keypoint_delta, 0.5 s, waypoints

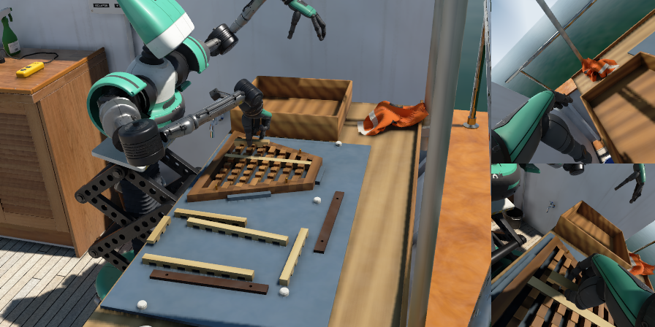R -27 740 1505, -9 100 2, 27 1 96, 0, tips 15 33 125, 21 62 125, 6 34 76, -13 63 122, -19 33 63. L 186 576 2001, 0 100 0, -95 0 32, 96, tips 15 12 123, 21 -106 124, 4 -106 125, -12 -107 122, -28 -104 102. Base. Camera 1677, -3 48 88, 100 6 0

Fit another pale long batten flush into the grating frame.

R490517562501501498504501507t500507498i500494499m500500501r500499500l500500500 L500500500 B500500500
